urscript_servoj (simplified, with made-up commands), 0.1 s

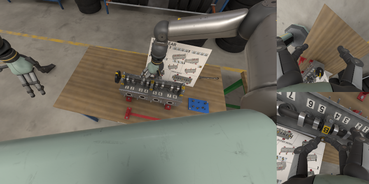R joints 93 33 -110 104 -72 -1 64, 497 -157 199, -1 0 -100, -11 99 0, 8, tips 0 -15 145, 23 79 145, 0 11 146, -23 81 144. L joints 125 65 -131 100 -79 12 -49, 490 452 315, 0 1 -100, 99 17 0, 83, tips 0 52 145, 23 -102 130, 0 -49 146, -23 -102 129. Torso joints 857. Base. Camera 118 -7 782, 44 -6 -90, -13 -99 0
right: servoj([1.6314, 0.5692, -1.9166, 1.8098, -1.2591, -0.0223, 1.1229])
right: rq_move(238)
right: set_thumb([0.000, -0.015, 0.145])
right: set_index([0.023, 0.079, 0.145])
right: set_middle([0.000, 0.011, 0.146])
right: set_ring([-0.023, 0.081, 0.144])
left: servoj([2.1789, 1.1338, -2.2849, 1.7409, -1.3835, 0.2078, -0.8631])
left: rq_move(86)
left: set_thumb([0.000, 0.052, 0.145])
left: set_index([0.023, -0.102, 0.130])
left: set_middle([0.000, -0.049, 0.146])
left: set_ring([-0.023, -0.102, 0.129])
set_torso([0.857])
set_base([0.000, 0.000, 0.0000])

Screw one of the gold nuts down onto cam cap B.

right: servoj([1.6365, 0.5695, -1.9138, 1.8149, -1.2628, -0.0165, 1.5794])
right: rq_move(255)
right: set_thumb([0.000, -0.008, 0.142])
right: set_index([0.023, 0.078, 0.145])
right: set_middle([0.000, 0.002, 0.143])
right: set_ring([-0.023, 0.080, 0.144])
left: servoj([2.1965, 1.1300, -2.3008, 1.7432, -1.3812, 0.2155, -0.8615])
left: rq_move(85)
left: set_ring([-0.023, -0.102, 0.130])
set_torso([0.854])
set_base([0.000, 0.000, -0.0002])
